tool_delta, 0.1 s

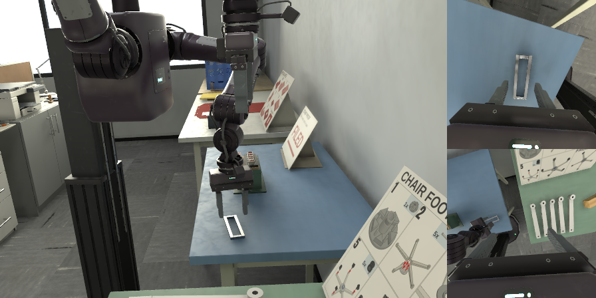R 32 132 719, 0 100 0, -14 0 -99, 110. L -3 481 960, 0 100 0, -99 0 -16, 56. Base. Camera 1313, -2 30 95, 100 6 0

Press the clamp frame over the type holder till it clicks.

L499500500 B500500500
